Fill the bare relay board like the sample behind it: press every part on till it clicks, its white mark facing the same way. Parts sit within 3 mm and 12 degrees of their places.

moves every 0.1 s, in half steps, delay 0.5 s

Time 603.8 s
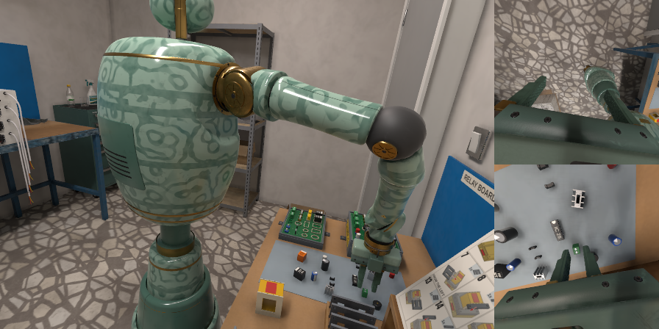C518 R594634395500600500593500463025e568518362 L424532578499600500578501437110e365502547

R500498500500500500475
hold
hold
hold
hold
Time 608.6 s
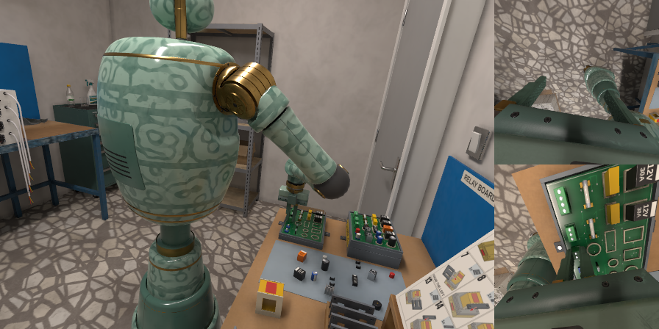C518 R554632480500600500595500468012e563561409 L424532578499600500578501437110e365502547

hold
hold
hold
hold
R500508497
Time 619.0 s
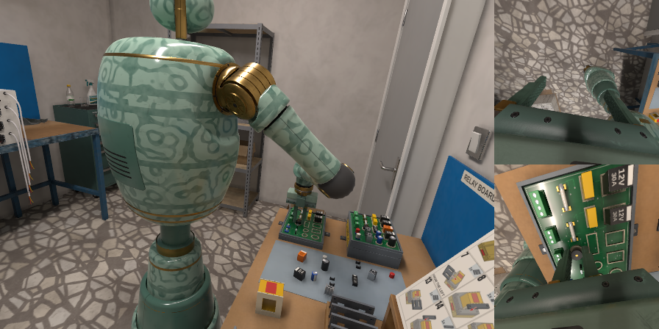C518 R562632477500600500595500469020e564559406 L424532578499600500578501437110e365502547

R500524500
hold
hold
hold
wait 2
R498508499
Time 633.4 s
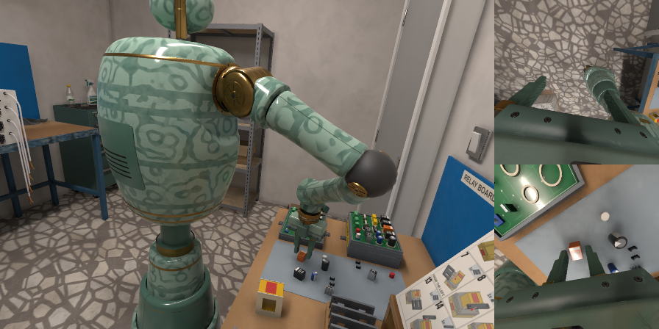C518 R557635430500600500581500442033e565540369 L424532578499600500578501437110e365502547

hold
R500500500500500500500
hold
hold
hold
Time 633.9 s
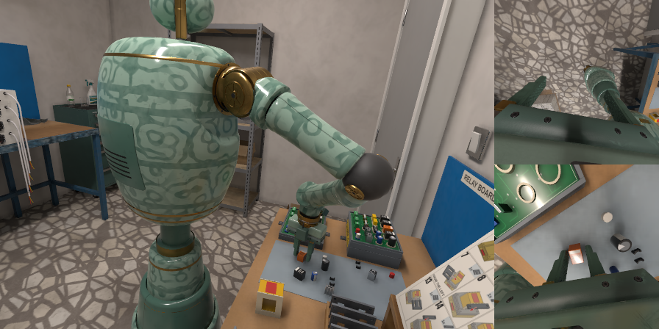C518 R557637430500600500581500442033e565541370 L424532578499600500578501437110e365502547

R500462500
R502430501500502500500
R506432512500512500500
R513458530500526500500
R529480557500546500500
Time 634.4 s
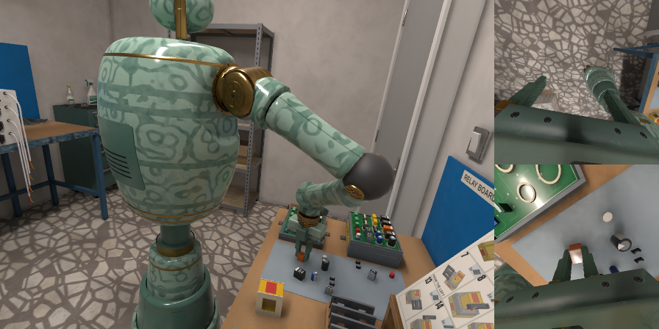C518 R557637430500600500581500442020e565541369 L424532578499600500578501437110e365502547

R541494579502564501500
R546498591502574501500
R546498591500576500500
R546498591501576498500
R545500590501574498500
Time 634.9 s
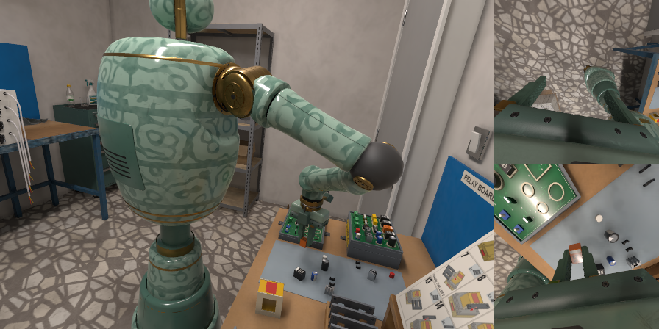C518 R559624434500600500573500432020e567536369 L424532578499600500578501437110e365502547

R543502588501574498500
R543504583501570498500
R533508563501552498500
R521510539501532498500
R511518516501516498500
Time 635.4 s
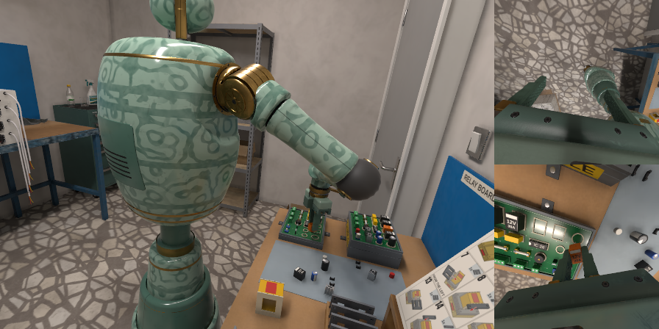C518 R571624457500600500515500401020e568549385 L424532578499600500578501437110e365502547

R502522504
R500516497
R498506499
hold
R500500500
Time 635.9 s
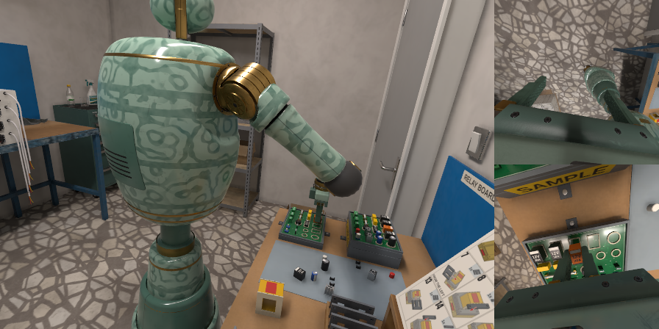C518 R579626474500600500469500405020e567556403 L424532578499600500578501437110e365502547

hold
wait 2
R500500500
R501504498
R501506498
R498508499
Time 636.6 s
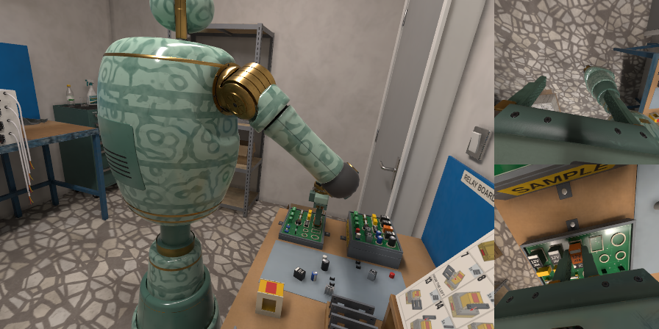C518 R579629474500600500468500405020e566557404 L424532578499600500578501437110e365502547

R498508499
R498510499
R500506500
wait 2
R500510500
R500518500
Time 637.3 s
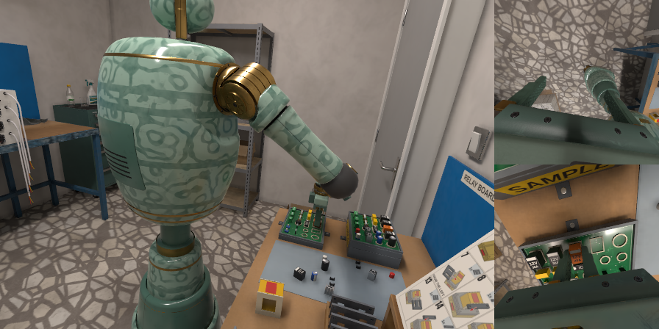C518 R579631474500600500468500405020e565558404 L424532578499600500578501437110e365502547

R500524500
R501528498
R498528499
hold
hold
hold
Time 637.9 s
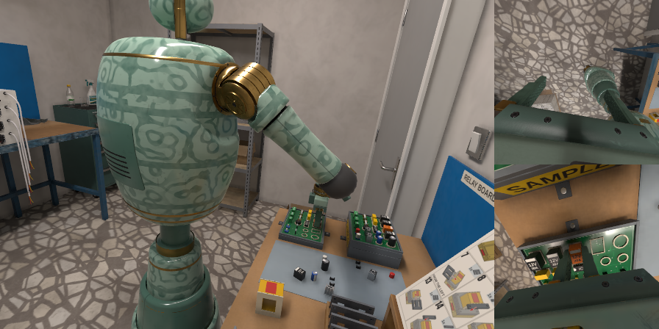C518 R579631474500600500468500405020e565558405 L424532578499600500578501437110e365502547

hold
R498510499
R498496499
R498492499
hold
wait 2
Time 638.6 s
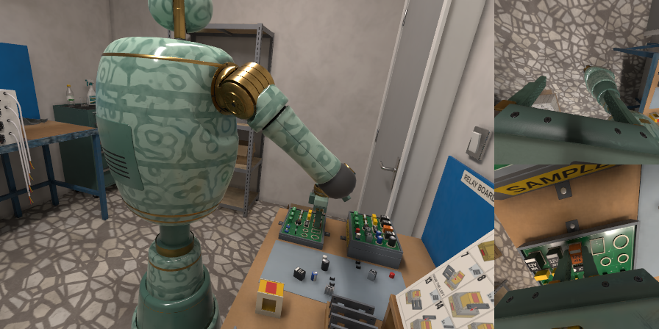C518 R579632474500600500468500405020e565558405 L423532578499600500578501437110e365502547

hold
R500502500
R500504500500500500510
R498504499500500500506
R498502499
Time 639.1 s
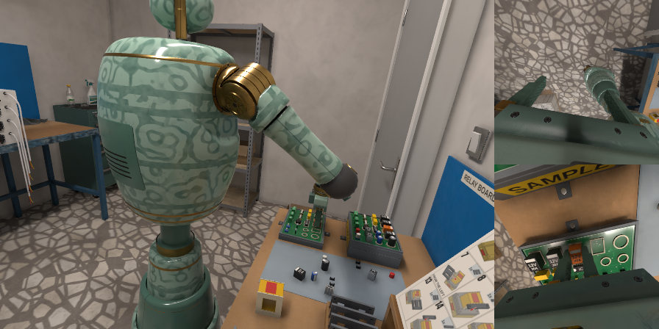C518 R579631474501600500468500405020e565558404 L424532578499600500578501437110e365502547

hold
hold
hold
hold
hold
R500456500
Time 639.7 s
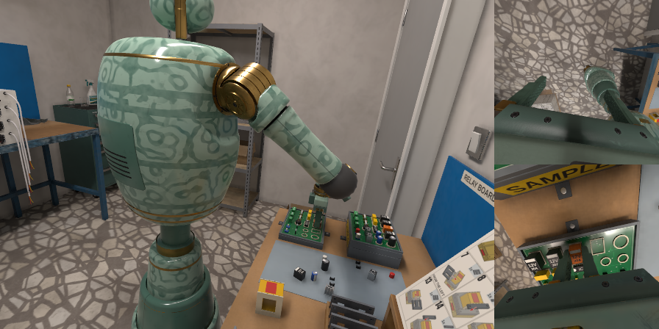C518 R579632474500600500468500405020e565558405 L424532578499600500578501437110e365502547

R501414496
R506404479
R513422457
R527442422
R540460395
R553476384
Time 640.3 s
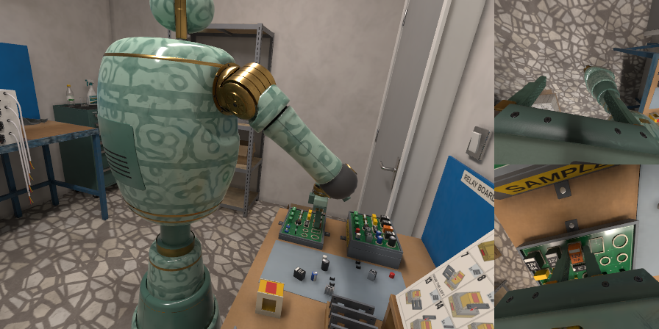C518 R579629474500600500468500405026e566557404 L424532578499600500578501437110e365502547

R561490388
R570504392500498500500
R575514399
R583524405
R589534410
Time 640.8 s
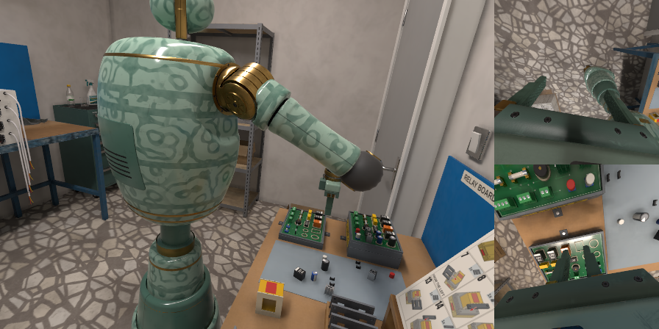C518 R584611459501600500468500405026e571544388 L424532578499600500578501437110e365502547

R595544419
R593556428
R573566447
R547572468
R523560487
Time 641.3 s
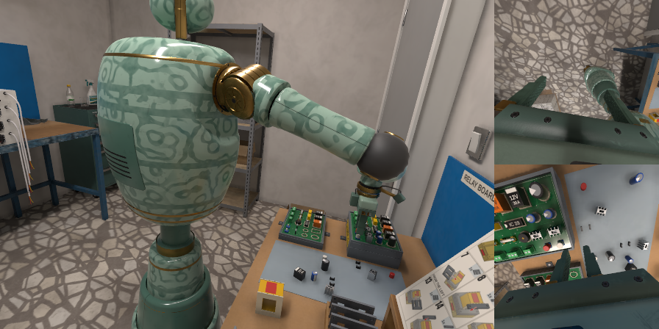C518 R603613432500600501469501405026e571531372 L424532578499600500578501437110e365502547

R507540498
R499518502
hold
R499500502
hold
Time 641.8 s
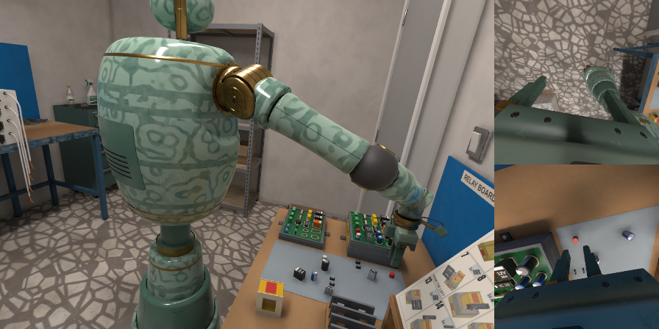C518 R623628416499600501469500405026e570540378 L424532578499600500578501437110e365502547

hold
hold
R500510503
R499518504
R499524504
R500524500
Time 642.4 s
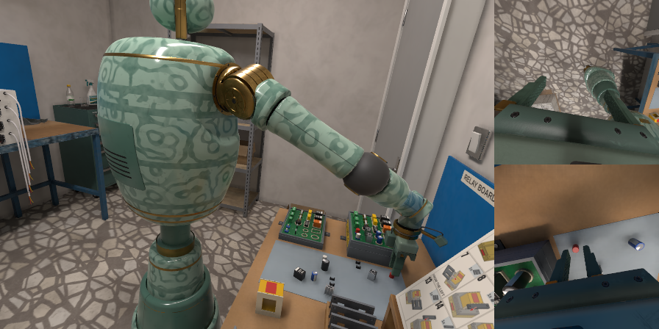C518 R624633415500600500469500405026e569544381 L424532578499600500578501437110e365502547

R500516500
hold
R500500500
R500500500500500500474
hold
hold
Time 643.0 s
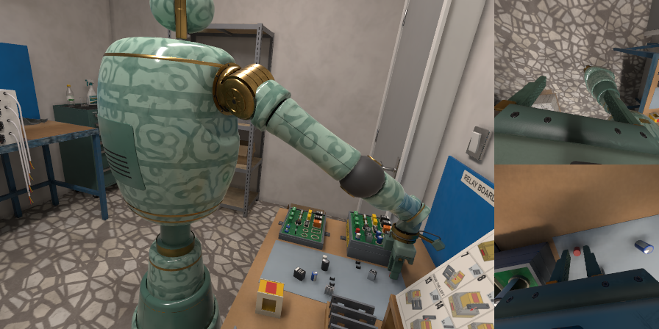C518 R624638416500600500469500405026e569547385 L424532578499600500578501437110e365502547

hold
hold
hold
R498460499
R496422499500498500500
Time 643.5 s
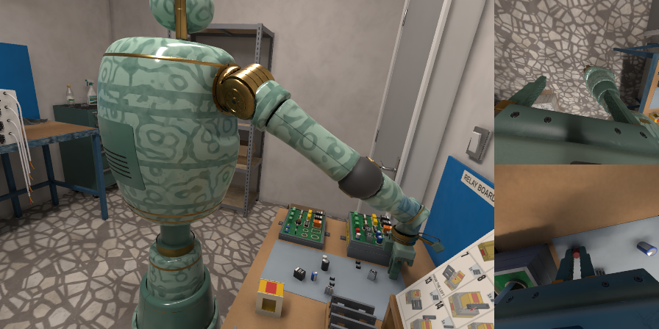C518 R624639416500600500469500405013e569548385 L424532578499600500578501437110e365502547

R479418504500494500500
R455442516499488502500
R419470531499480502500
R390488545500472503500
R376498554500468503500
R377500559500468503500
R382500566500466503500
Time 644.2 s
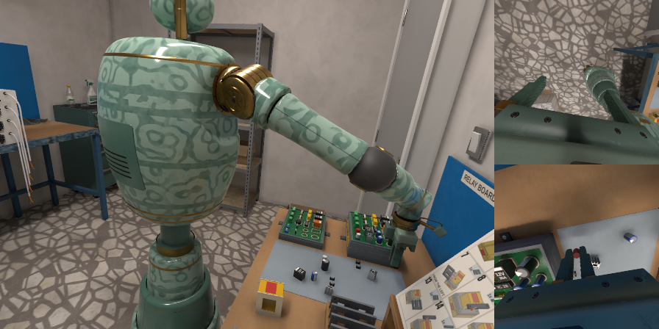C518 R621626417501600500472500404013e570540377 L424532578499600500578501437110e365502547

R387500572502466501500
R391502577500468500500
R395502581500468500500
R402500586499468502500
R406500590499468502500
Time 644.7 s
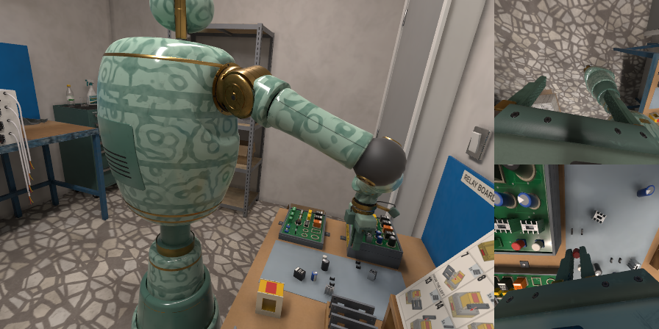C518 R593623429500600500497500400013e569534370 L424532578499600500578501437110e365502547

R410502595500468500500
R418506591502470501500
R441508571502478501500
R463512545500486500500
R484518521
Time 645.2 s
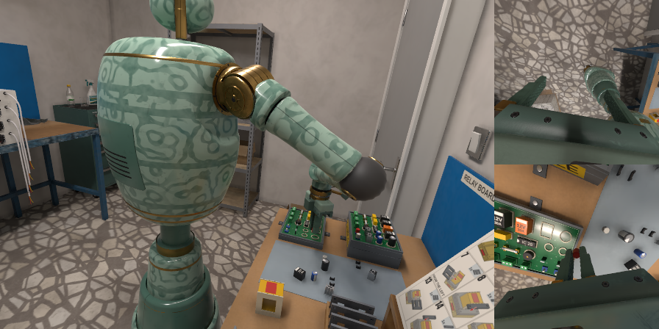C518 R566623451500600500526500403013e567546379 L424532578499600500578501437110e365502547

R495522506
R500516500
hold
hold
hold
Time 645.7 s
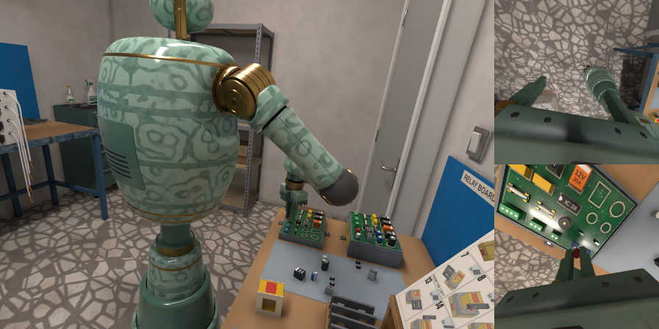C518 R550625469500600500545500411013e563559397 L424532578499600500578501437110e365502547

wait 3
R500502497
R500504497
R501506498
R500506500
R500510500
R498514499
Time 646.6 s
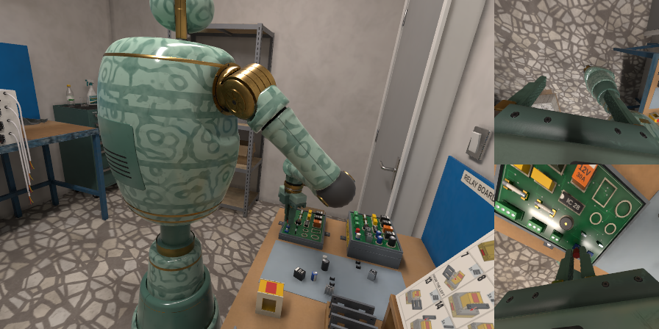C518 R550628469500600500545500411013e562561398 L424532578499600500578501437110e365502547

R498512499
R500508500
R500504500
hold
hold
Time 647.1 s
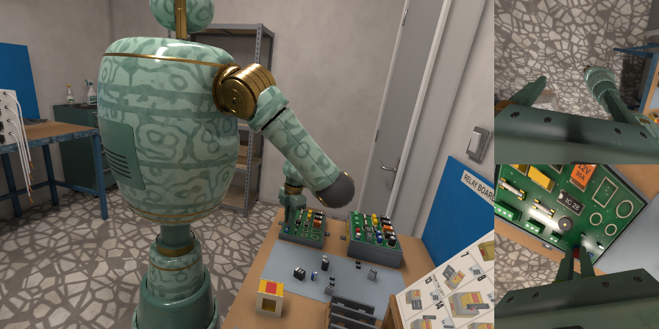C518 R551630469500600500545500411013e561561398 L424532578499600500578501437110e365502547

R498508499
R498514499
R498520499
R498524499
hold
R500522497
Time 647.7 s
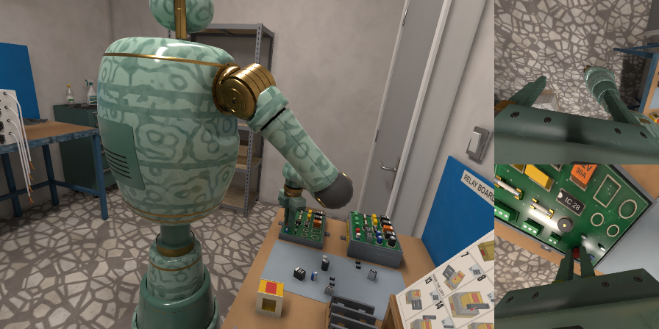C518 R551631469500600500545500411013e561562398 L424532578499600500578501437110e365502547

hold
hold
hold
R498506499
R498494499
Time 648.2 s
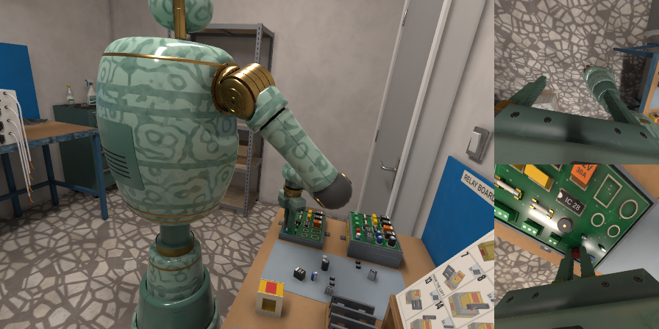C518 R551632469501600500545500411013e560562398 L424532578499600500578501437110e365502547

R498492499
hold
hold
hold
hold
R498502499
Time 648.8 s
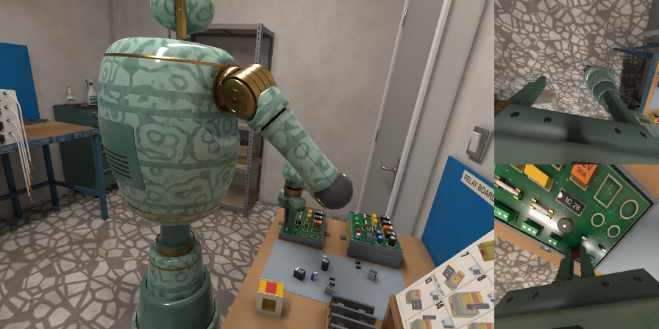C518 R551632469500600500545500411013e561562398 L424532579499600500578501437110e365502547

R498506499500500500510
R498506499500500500506
hold
hold
hold
hold
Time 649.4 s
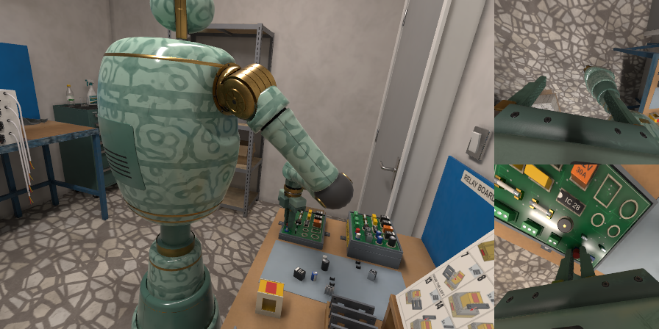C518 R551632469500600500545500411015e561562398 L424532578499600500578501437110e365502547

hold
R500474500
R502452497
R515452484500496500500
R533470467500494500511
R561486441500488500500
R583496417499484502500
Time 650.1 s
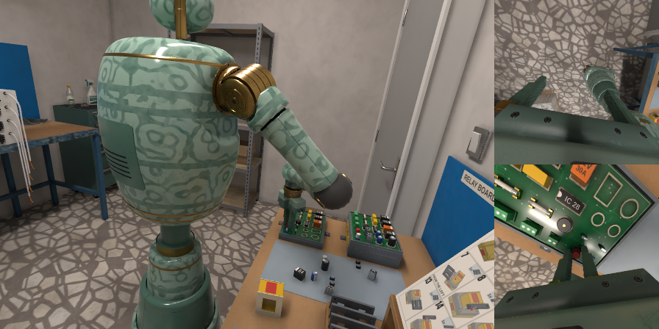C518 R550632469500600500545500411019e560562398 L424532578499600500578501437110e365502547

R596500404499482502500
R597500403500482500500
R596498404501482498500
R594498406500482500500
R597498406498482499500
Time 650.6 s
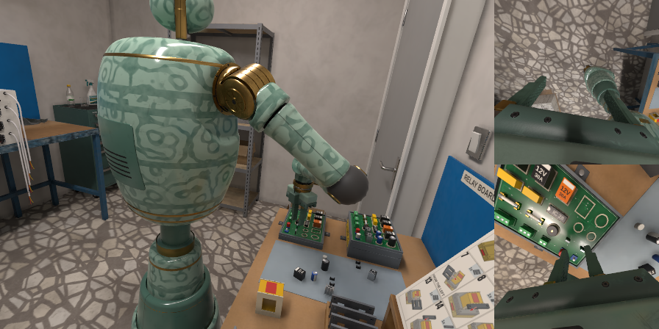C518 R560623460500600500551500414030e565555391 L424532578499600500578501437110e365502547

R597500406498482499500
R593504408500482500500
R587508413500482500500
R565514434500486497500
R542520459500492497500
